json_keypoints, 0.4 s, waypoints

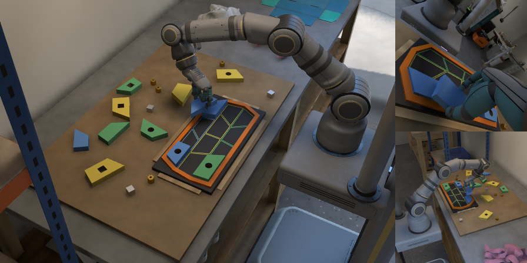R 453 144 931, 0 0 -100, -94 35 0, 24, tips 13 14 105, 13 64 105, 5 38 53. Base. Camera -42 1063 1798, 35 -63 -69, -87 -49 1
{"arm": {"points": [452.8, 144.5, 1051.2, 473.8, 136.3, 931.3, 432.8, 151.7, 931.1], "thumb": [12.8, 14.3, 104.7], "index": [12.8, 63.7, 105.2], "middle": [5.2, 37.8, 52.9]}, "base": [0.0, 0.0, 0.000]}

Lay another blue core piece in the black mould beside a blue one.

{"arm": {"points": [430.9, 178.2, 1038.0, 445.3, 178.1, 918.0, 416.8, 178.7, 918.0], "thumb": [13.7, 25.8, 102.4], "index": [13.8, 52.6, 103.4], "middle": [5.2, 37.8, 52.8]}}
